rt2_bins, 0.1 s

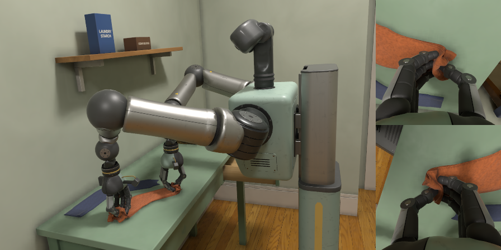R 424 -12 821, 3 2 -100, 76 64 3, 4, tips 0 -8 142, 23 8 144, 0 13 146, -23 9 145. L 525 224 823, -1 -4 -100, -7 100 -4, 5, tips 0 8 142, 23 -8 144, 0 -15 146, -23 -8 144. Base. Camera -117 1021 1362, 39 -89 -24, -92 -38 -8

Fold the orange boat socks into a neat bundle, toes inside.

0 128 129 131 128 128 129 255 128 128 128 128 128 128 128 128 128 128 128 128 128 128 128 126 127 128 255 128 128 128 128 128 128 128 129 128 128 128 128 128 128 128
